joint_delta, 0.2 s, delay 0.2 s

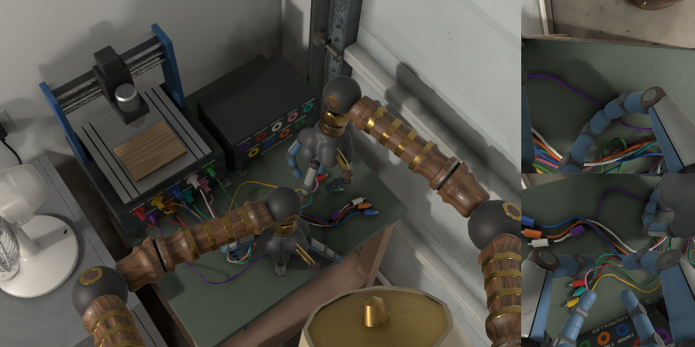R joints 21 67 -72 71 77 -97 -13, 763 -44 938, -17 19 -97, 52 85 8, 61, tips 0 -40 179, 41 0 179, 0 40 179, -40 0 179. L joints 33 64 -97 102 63 -89 60, 613 51 821, 0 1 -100, -98 19 0, 0, tips 0 7 163, 137 0 165, 0 -8 163, -144 -1 158. Torso joints 355. Base. Camera 4 114 2301, 50 -2 -87, -9 -100 -3

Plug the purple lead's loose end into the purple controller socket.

R500500500501500500500501t500500500i500500500m500500500r500500500 L508508517519514487501500t500492493i492500506m500513490r507501505 B500500500
